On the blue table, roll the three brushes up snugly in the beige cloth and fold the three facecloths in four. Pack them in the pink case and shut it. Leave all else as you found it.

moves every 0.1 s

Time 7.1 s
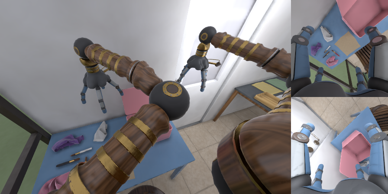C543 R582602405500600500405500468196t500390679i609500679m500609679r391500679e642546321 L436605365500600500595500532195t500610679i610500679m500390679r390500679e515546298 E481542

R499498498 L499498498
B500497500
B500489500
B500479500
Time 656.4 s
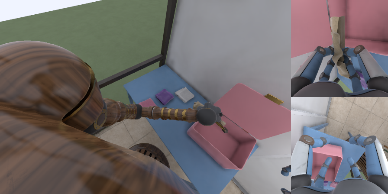C558 R669652223500600499401500483090t500445679i554500679m500554679r446500679e636538133 L609662319555574538497548412014t500518676i517497676m503484676r482504676e483658322 E535558

L525496483498499503500e536484508
L525497484498500503500e535484506
L526498484497500502500e534484503
L526499484497499502500e533484500
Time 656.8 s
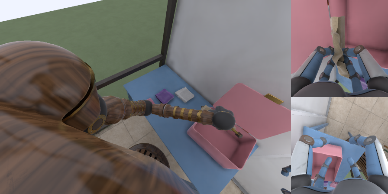C558 R669651223500600500401500483090t500445679i554500679m500554679r446500679e636538133 L621661312551578536496544410014t500518676i517497676m503484676r482504676e500650326 E535558

L526500484498499503500
L526501484497499503500
L525502484497499503500
L525502485497500503500
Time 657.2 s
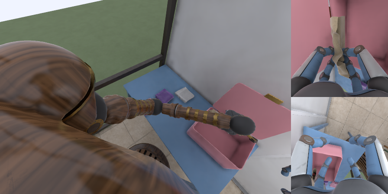C558 R669651223500600500401500483090t500445679i554500679m500554679r446500679e636538133 L633663305545582534495541409014t500518676i517497676m503484676r482504676e514643323 E535558

L525503485497500503500e528483493
L524504486497499503500e527482492
L519508490498499502500e520488491
L510516496e507498493
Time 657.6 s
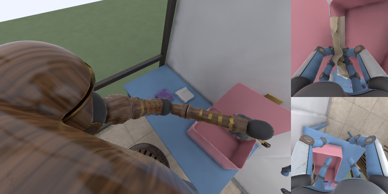C558 R669652223500600500401500483090t500445679i554500679m500554679r446500679e636538133 L644666299540586532495537407014t500518676i517497676m503484676r482504676e525636320 E535558

L503522502499500500500
L501523504
L501524504
L502524504500501500500
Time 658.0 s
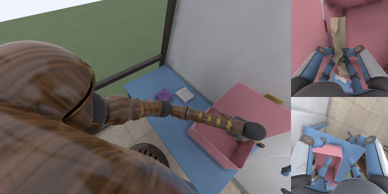C558 R669651223500600500401500483090t500445679i554500679m500554679r446500679e636538133 L646676300540586531495536407014t500518676i517497676m503484676r482504676e524639318 E535558

L502523503
L501520501
L500518500e499502498
L499517501
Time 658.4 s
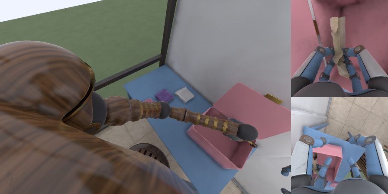C558 R669651223500600500401500483090t500445679i554500679m500554679r446500679e636538133 L647688301540586531494536407014t500518676i517498676m503484676r482504676e522640316 E535558

L499516502
L499516501499500500500
L500516500
L499517501
